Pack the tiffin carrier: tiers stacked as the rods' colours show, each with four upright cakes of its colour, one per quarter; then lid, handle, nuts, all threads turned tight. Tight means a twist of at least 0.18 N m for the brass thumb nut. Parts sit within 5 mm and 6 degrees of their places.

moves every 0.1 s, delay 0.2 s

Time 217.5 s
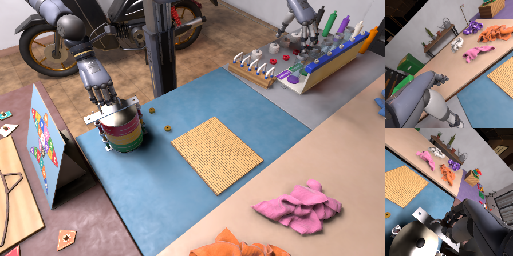C549 R434631398500600499560499420010t516533624i523558626m504557624r488554622l472554609e364553465 L586606439500600500445500583096t515512623i521394624m504394625r487393622l472396602e598587531

R498507519501497500500
R499511509
R500509503
R500504501
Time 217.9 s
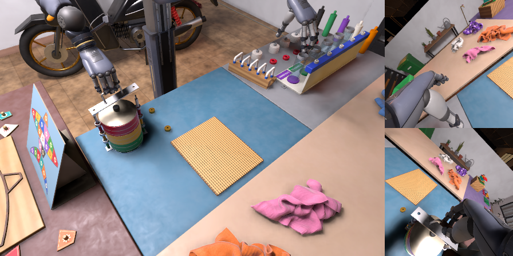C549 R433631409500600500567499425009t516533624i523558626m504557624r488553622l472554609e362548472 L586606439500600500445500583096t515512623i521394624m504394625r487393622l472396602e598587531

R500501501
hold
hold
hold
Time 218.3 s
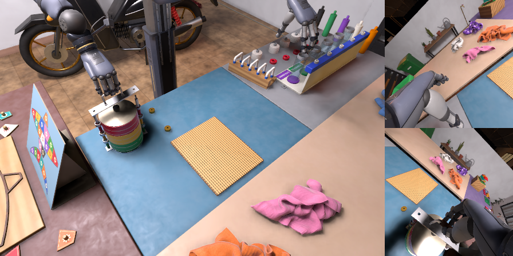C549 R433633409500600500567500425009t516533624i523558626m504557624r488553621l472554609e362548472 L586606439500600500445500583096t515512623i521394624m504394625r487393622l472396602e598587531

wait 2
R500500501498501501500
R500501502496502501500
R500501502495503502500
R501500501494504502500
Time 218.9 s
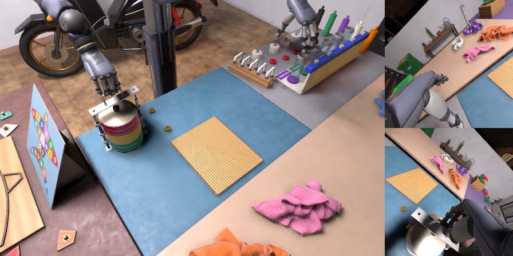C549 R433633409500600499566499425009t516533624i523558626m504557624r488553621l472554609e362548472 L586606439500600500445500583096t515512623i521394624m504394625r487393622l472396602e598587531

R501499501495503501500i497481492m501494498
R501499501496502501500
hold
hold
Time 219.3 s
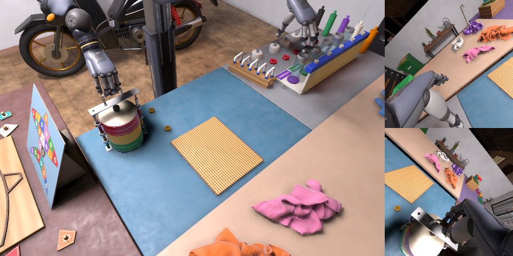C549 R434634410497600491563495422009t516533624i524558626m504557625r488553622l472554609e361549473 L586606439500600500445500583096t515512623i521394624m504394625r487393622l472396602e598587531

hold
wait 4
Ri495481491
hold
hold
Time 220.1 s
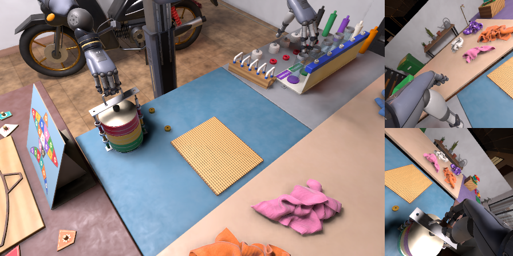C549 R434634410496599489562494422009t516533625i525557626m504557625r488554622l472554609e361550473 L586606439500600500445500583096t515512623i521394624m504394625r487393622l472396602e598587531

R500500501498503502500
R501499501496505503500
R501499501496505502500
R500499500497504502500
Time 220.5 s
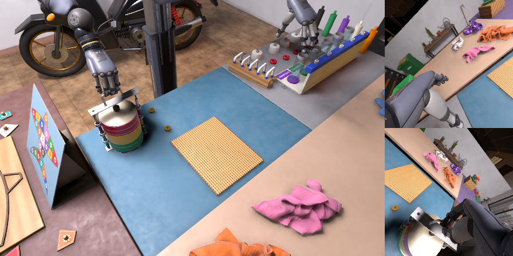C549 R433634410495599488561494421009t515533624i521558625m504557625r488553622l472554609e361550473 L586606439500600500445500583096t515512623i521394624m504394625r487393622l472396602e598587531

Rt503528489i498481492
R500499500499501501500
hold
R501499501500501500500i502482492r500499500
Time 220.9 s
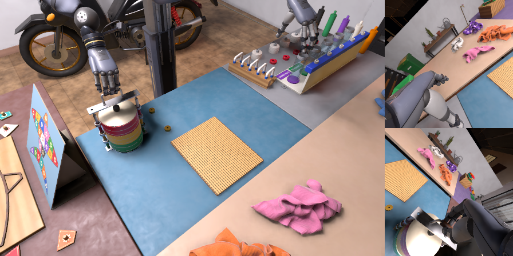C549 R434634410492598484556492418009t515533624i520558625m504557625r488553621l472554609e361552472 L586606439500600500445500583096t515512623i521394624m504394625r487393622l472396602e598587531

hold
R500499500
Ri499481492m500494497r500498499
hold
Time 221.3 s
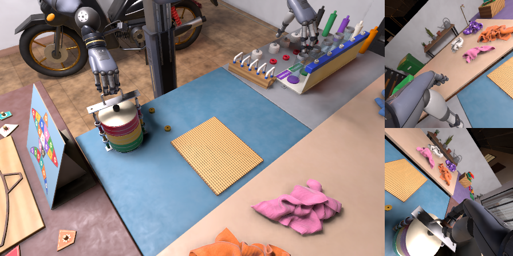C549 R434634410491598484555492417009t515533624i521558626m504557625r488552621l472554609e361552472 L586606439500600500445500583096t515512623i521394624m504394625r487393622l472396602e598587531

hold
R501502502496498503500i496480491
R502505503493496506500
R502506503495497504500
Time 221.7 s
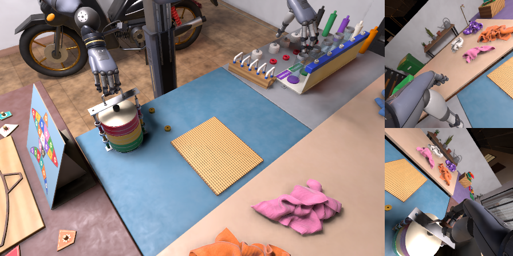C549 R434633409491598484556492417009t516533625i524557626m504557625r487552622l472554609e361552472 L586606439500600500445500583096t515512623i521394624m504394625r487393622l472396602e598587531

R501505501
R500504501
hold
hold
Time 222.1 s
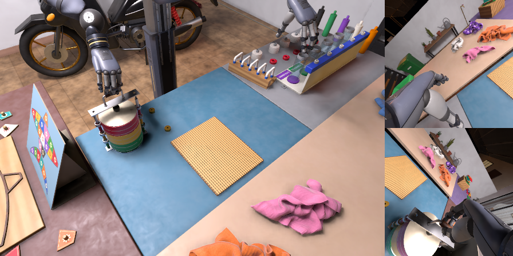C549 R434635410487596477559489420009t515533625i524557625m504556624r487552621l472554609e361553471 L586606439500600500445500583096t515512623i521394624m504394625r487393622l472396602e598587531

R500504500
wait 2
R500502500
R500501500
hold
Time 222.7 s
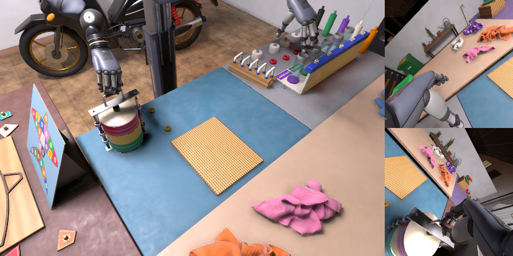C549 R434635410487596477559489420009t515533625i524557625m504556624r487552621l472554609e361553471 L586606439500600500445500583096t515512623i521394624m504394625r487393622l472396602e598587531

R499500500
hold
hold
hold
hold
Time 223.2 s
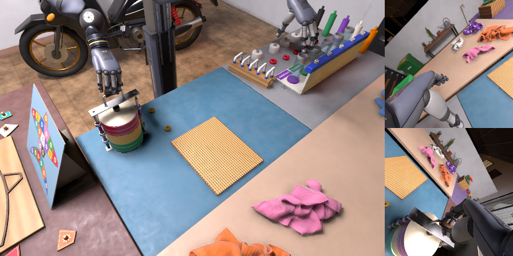C549 R434635410487596477559489420009t515533625i524557625m504556624r487552621l472554609e361553471 L586606439500600500445500583096t515512623i521394624m504394625r487393622l472396602e598587531

hold
R500499500499503500500t503528488r501497499
R500497500498506499500
R500496500498506499500
R499496500499505499500
R500497500499503500500
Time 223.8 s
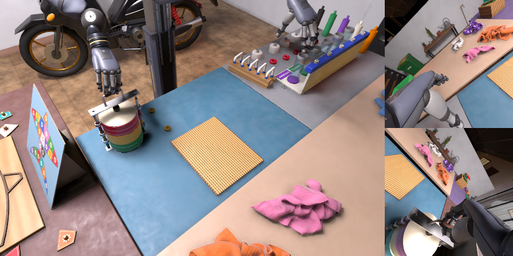C549 R434634410486596476554487417009t516533625i524557625m504556624r488552621l472554609e361553471 L586606439500600500445500583096t515512623i521394624m504394625r487393622l472396602e598587531

R500498500499502500500
hold
Rt504528488i496480490m501493497r500501500
hold
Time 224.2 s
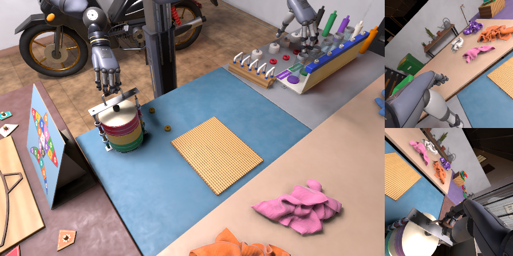C549 R434633410486596476551486415008t515533624i524557625m504557625r488550621l472554609e361554471 L586606439500600500445500583096t515512623i521394624m504394625r487393622l472396602e598587531

Rt505527489i499481492r500499500
Rt503520491i503490497m500496499r500499500l500499500
R500501500
Rt498497503i499499501m499500503r499501501
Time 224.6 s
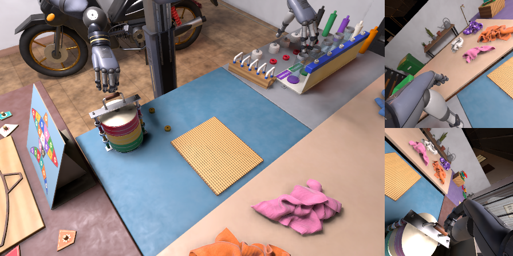C549 R434633410486596476551486415000t516543621i520552624m505551622r488550621l472554609e361554471 L586606439500600500445500583096t515512623i521394624m504394625r487393622l472396602e598587531

Rt498497504i500497501
Rt499499502
Rt501507498i500495498m500498499
Rt501515494i499491496m500496498
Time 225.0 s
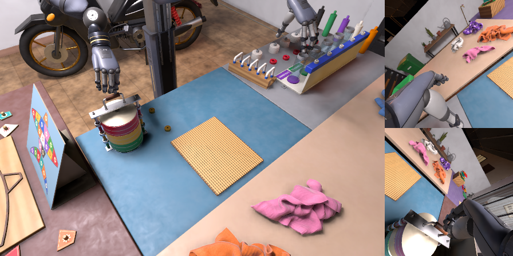C549 R434634410486596476551486415000t515541625i521553626m504551625r487550621l472553609e361554471 L586606439500600500445500583096t515512623i521394624m504394625r487393622l472396602e598587531

Rt502519493i499489496m500495498
Rt501511496i499492497m500497499
Rt501502500i499496499m500499500
Rt500500499i499498499m501500500
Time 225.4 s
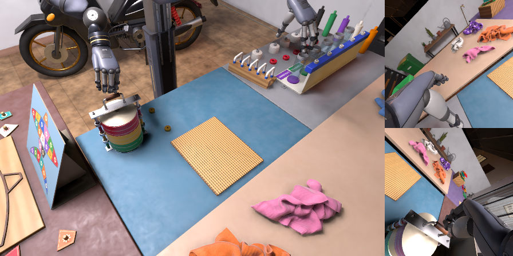C549 R434634410486596476551486415000t515545624i522552626m504550625r487550622l472553609e361554470 L586606439500600500445500583096t515512623i521394624m504394625r487393622l472396602e598587531

Rt500501499
hold
Rt501504499
hold
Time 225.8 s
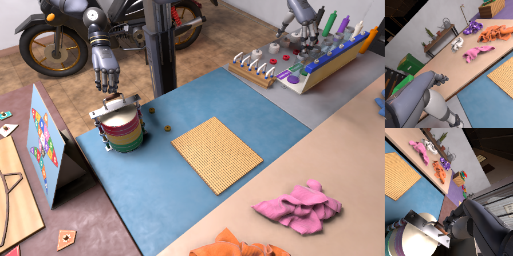C549 R434634410486596476551486415000t514541624i521550625m504550625r487550622l472553609e361554470 L586606439500600500445500583096t515512623i521394624m504394625r487393622l472396602e598587531

hold
hold
Rt500504499
hold
Rt500503499
Ri501501500
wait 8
Ri500502500
hold
hold
hold
Rt500502499
hold
Rt500503499
Rt500504498i500501500
hold
hold
R500495500i500502501r500501500
R500490500t500499500i501509502m499505501r500505501l500505501
R500489501t500488501i501513501m499512501r500512500l499513501
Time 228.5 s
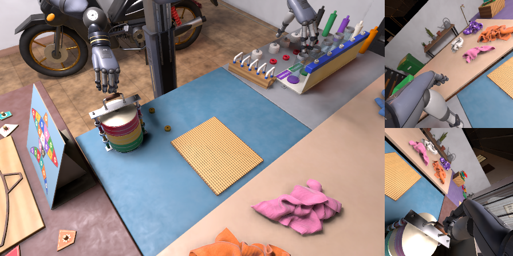C549 R434633410486596476551486415000t514540624i522549625m505550625r487550622l472553609e361554470 L586606439500600500445500583096t515512623i521394624m504394625r487393622l472396602e598587531

R500491501t500481501i501516500m500516501r500515500l500516500
R500494500i500517500m500513499r501511499l501513499
Ri499512499m500510499r500510500l501508499
Rt501497500m500505500
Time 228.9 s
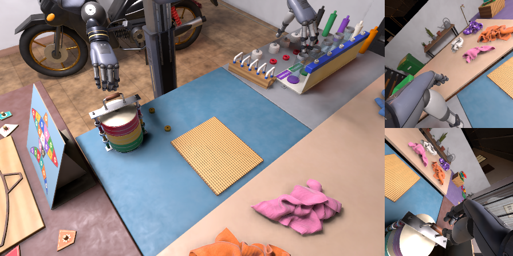C549 R434629410486596475551486415021t514527625i522563626m504563626r487564622l472567610e361552472 L586606439500600500445500583096t515512623i521394624m504394625r487393622l472396602e598587531

Rt501500500i499501499
Rr500501500
Rt500497500i499504501m500496498r500499500
Rt500487502i498515502m501483486r501487493l501494499
Rt501474501i496527500m501477470r502471475l504479490
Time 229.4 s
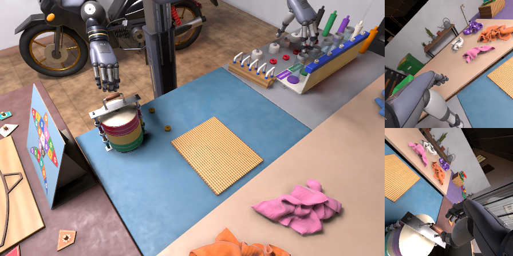C549 R434629410486596476551486415034t514522624i521572626m504570626r487571622l472573609e361552472 L586606439500600500445500583096t515512623i521394624m504394625r487393622l472396602e598587531

Rt501471498i495528497m502480457r502473459l507466469
Rt500479496r502485457l505475460
Rr501497475l502490466
Rt500496499m500499494l500500481
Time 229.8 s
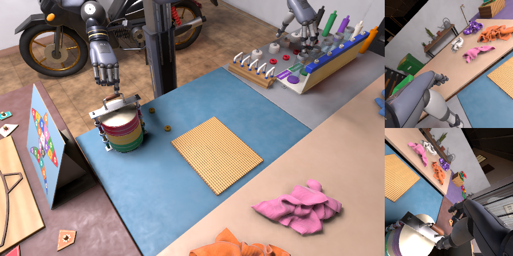C549 R434629410486596476551486415059t515498626i517598626m505546594r489543596l477548596e361552472 L586606439500600500445500583096t515512623i521394624m504394625r487393622l472396602e598587531

Rm500500496r500500498
Rr500500495l500501497
R501500501t500509501i500497501
R505498504501497499500t500516501i500489501l500500499
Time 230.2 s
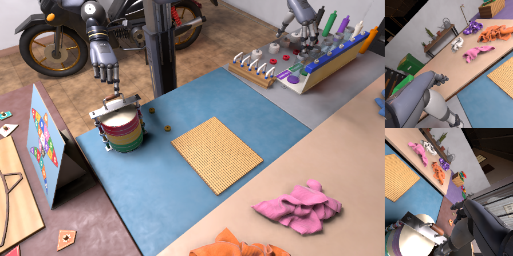C549 R434629410486596476551486415072t515488623i515605624m506543576r490540570l479539561e361552472 L586606439500600500445500583096t515512623i521394624m504394625r487393622l472396602e598587531

R510497509502494499500t500515501
R514502515503491499500t500512500i500487500
R518510521504488498500t500513500i500487500
R521518525506485497500t500514500i500486500
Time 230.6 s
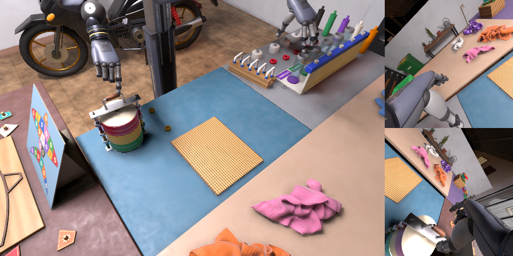C549 R436628411487596476554487417052t515502624i515595625m506543575r490540566l479539560e361552473 L586606439500600500445500583096t515512623i521394624m504394625r487393622l472396602e598587531

R521523527506483498500t500506500i500488500
R520528530506483498500t500503500i500495500
R518531531507483498500t500502500i500496500
R515534532507484499500
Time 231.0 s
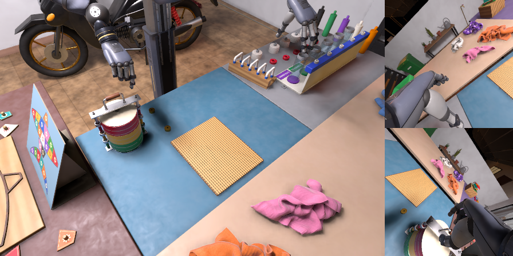C549 R444635422494598482570491429030t515516624i515579625m506543575r490540566l479539559e362553470 L586606439500600500445500583096t515512623i521394624m504394625r487393622l472396602e598587531

R513537532506484499500i500497500m500500499
R511540531506485500500t501510498i501489498m500500497r500501498l500500498
R508542528506486500500t500503500i500497500m500500499r500501500l501500500
R506544525505488500500t500499500i499503500m500500501r500500501l500500501
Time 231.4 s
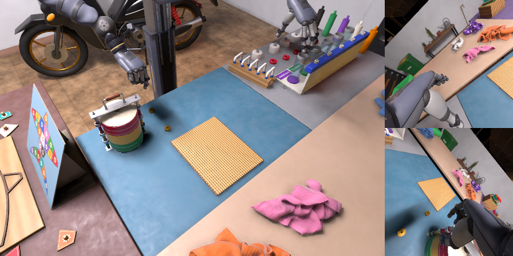C549 R451650436500600490585495448027t515518624i515575625m506543575r490540566l479539559e364559464 L586606439500600500445500583096t515512623i521394624m504394625r487393622l472396602e598587531

R504546523504490500500i499506501
R503548518503492500500
R501548512502494500500
R501544507
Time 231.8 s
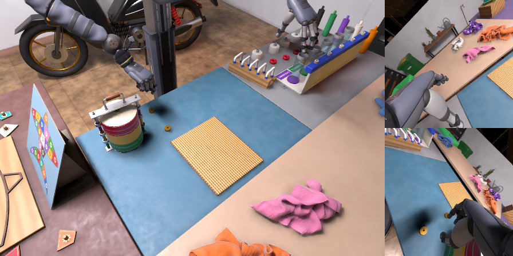C549 R454669447500600498593499464024t515520624i515574625m506543574r490540566l478539560e370570457 L586606439500600500445500583096t515512623i521394624m504394625r487393622l472396602e598587531

R500538502
R500528500
R500518500500500501500
R500509500
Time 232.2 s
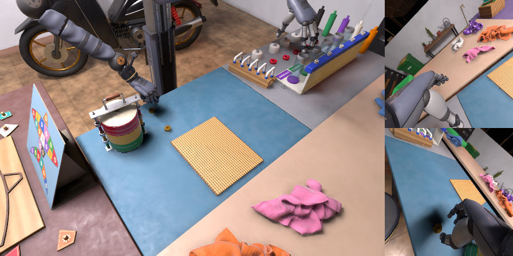C549 R454688451501600500595499470025t515519624i515575625m506543574r490540566l478539560e375583454 L586606439500600500445500583096t515512623i521394624m504394625r487393622l472396602e598587531

R500504500500500500500
hold
hold
hold
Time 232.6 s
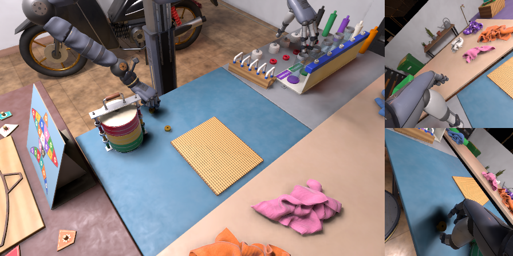C549 R454694451500600500595500470025t515519624i515575625m506543574r490540566l478539560e377587454 L586606439500600500445500583096t515512623i521394624m504394625r487393622l472396602e598587531

R500504500t500505500i500495500
R500509500
R500512501t500505500i500495500
R500512500t500504500i500495500
R499510500t500503500i500495500e504506499
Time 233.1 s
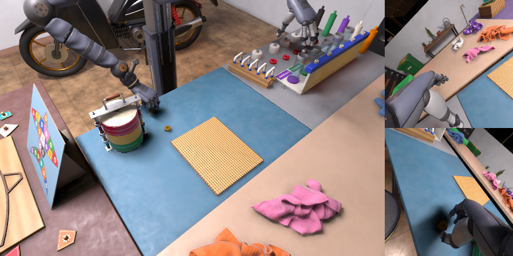C549 R454696451500600500595500470020t515522624i515572625m506543574r490540566l478539560e377589454 L586606439500600500445500583096t515512623i521394624m504394625r487393622l472396602e598587531

R500507500t500503500i500495500
Rt500503500i499500500
Rt500502499i500498499
Rt501507498i501492498m500500498r500500498l501500498
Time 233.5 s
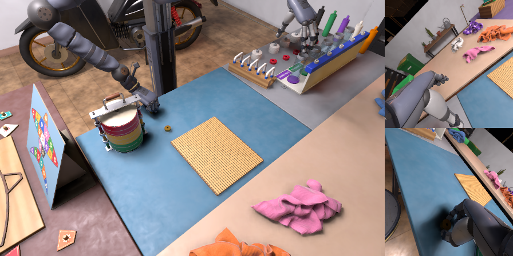C549 R454700451500600500595500470014t515526624i515567626m506543574r490540566l478539560e378592454 L586606439500600500445500583096t515512623i521394624m504394625r487393622l472396602e598587531

Rt501511497i502486496m500500497r500500497
Rt501513497i502486496m500500497r500500497l501500497
R500500500m500500497r500500497
Rm500500497r500500497l501500497
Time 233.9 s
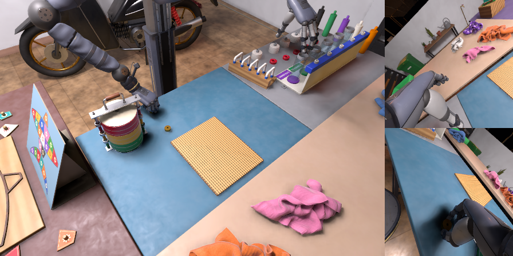C549 R454700451500600500595500470013t515527624i515566625m506543573r490540565l479539558e378592454 L586606439500600500445500583096t515512623i521394624m504394625r487393622l472396602e598587531

Rt501513497m500500497r500500497
R500498500m500500497r500500497l500500498
R500490500m500500497r500500497l500500498
R500479499
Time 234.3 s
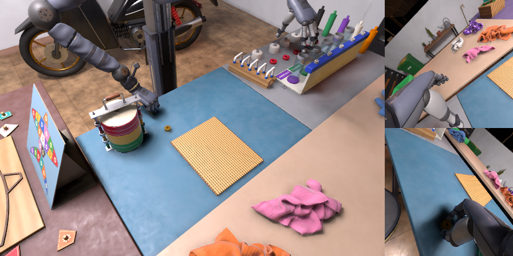C549 R454700451500600500595500470012t515527624i515565625m506543569r490540561l479539555e378592454 L586606439500600500445500583096t515512623i521394624m504394625r487393622l472396602e598587531

R500467499m500500497r500501498l500501498
R501457497
R501451494
R502449490m500501498r499501499l500501499
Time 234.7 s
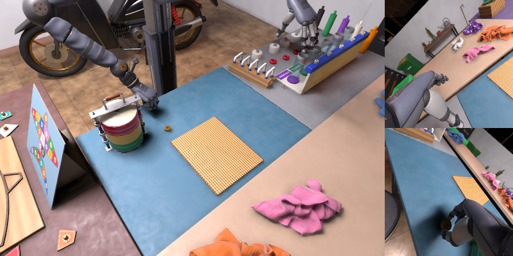C549 R454692451500600500595500470012t515527624i515565625m507543566r491540558l479539553e376585453 L586606439500600500445500583096t515512623i521394624m504394625r487393622l472396602e598587531

R502449486
R501450482
R500453479m500501500r500502499l500501499
R500455476
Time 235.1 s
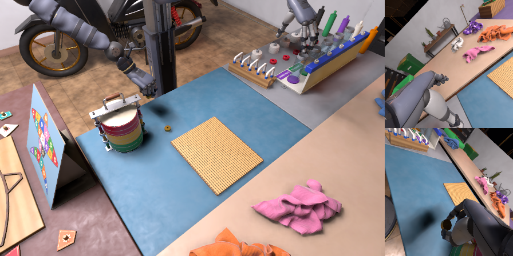C549 R455670446500600500595500470013t515527624i515565625m507544563r490541557l478541552e371570456 L586606439500600500445500583096t515512623i521394624m504394625r487393622l472396602e598587531

R498457473
R495459470
R491465468
R489472468
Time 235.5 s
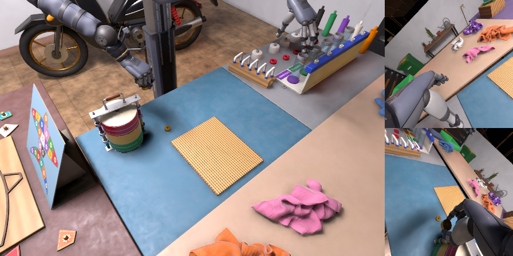C549 R455650436500600500595500470013t515527624i515565625m507545563r490543556l478542551e366562462 L586606439500600500445500583096t515512623i521394624m504394625r487393622l472396602e598587531

R489485473
R490497479
R493507488
R497512495
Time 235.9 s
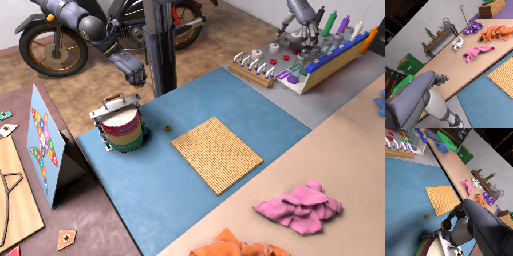C549 R450639423500600500595500470013t515527624i515565625m507545563r490543556l478542551e364559465 L586606439500600500445500583096t515512623i521394624m504394625r487393622l472396602e598587531

R499510500
R500505500
R500501500
hold
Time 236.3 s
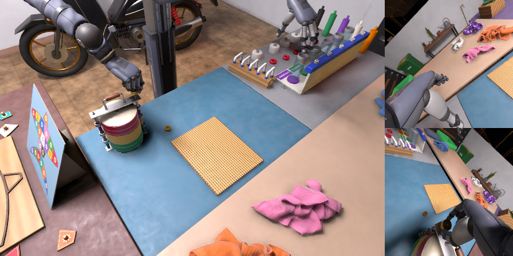C549 R449642419500600500595500470013t515527624i515565625m507545563r490543556l478542551e365560463 L586606439500600500445500583096t515512623i521394624m504394625r487393622l472396602e598587531

hold
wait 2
R500502500
R500504500
R501505500
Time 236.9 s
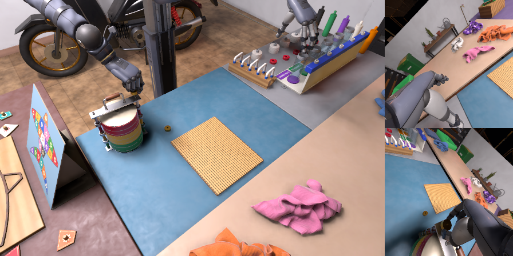C549 R449643419500600500595500470013t515527624i515565625m507545563r490543556l478542551e365560463 L586606439500600500445500583096t515512623i521394624m504394625r487393622l472396602e598587531

R501504500
R500504501
R500504501
hold
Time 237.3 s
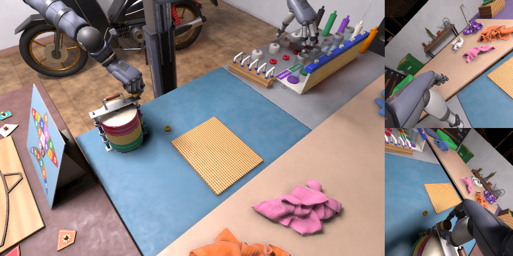C549 R449645419500600500595500470013t515527624i515565625m507545563r490543556l478542551e365561462 L586606439500600500445500583096t515512623i521394624m504394625r487393622l472396602e598587531

hold
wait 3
R500501500
R500503500
R500503500
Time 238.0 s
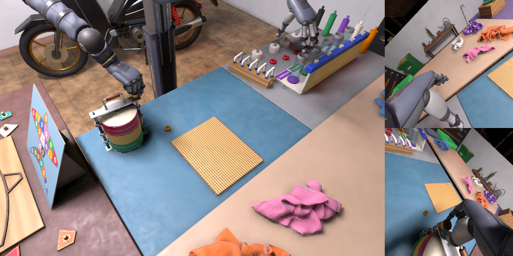C549 R449646419500600500595500470013t515527624i515565625m507545563r490543556l478542551e366561462 L586606439500600500445500583096t515512623i521394624m504394625r487393622l472396602e598587531

R500502500
hold
R500500500
hold
